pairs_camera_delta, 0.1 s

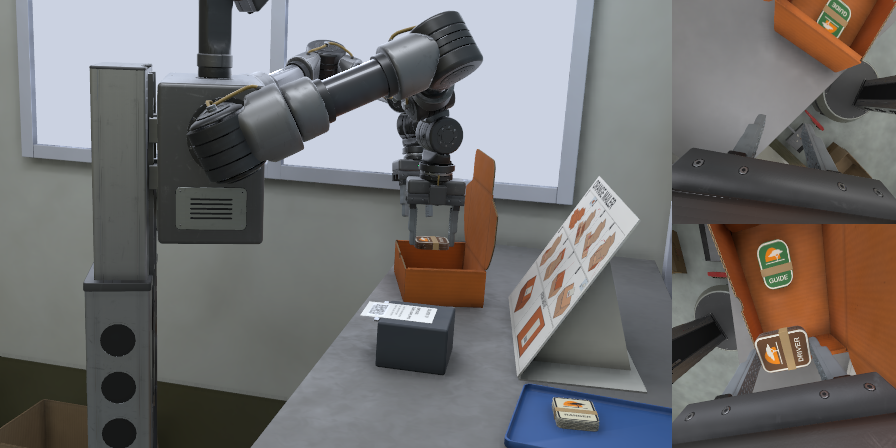R 189 30 1643, -5 98 21, 100 4 2, 65. L 193 -29 1972, 0 100 -6, -95 -2 -32, 50. Base. Camera 500, 4 -98 -22

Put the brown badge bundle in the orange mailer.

R: position x=+5 y=+29 z=+28 rotation rx=-0.1 ry=-0.4 rz=-0.1 grip=-10 | L: position x=+0 y=+0 z=+0 rotation rx=-0.1 ry=+0.0 rz=+0.0 | base forward=+0 left=+0 turn_left=+0.0
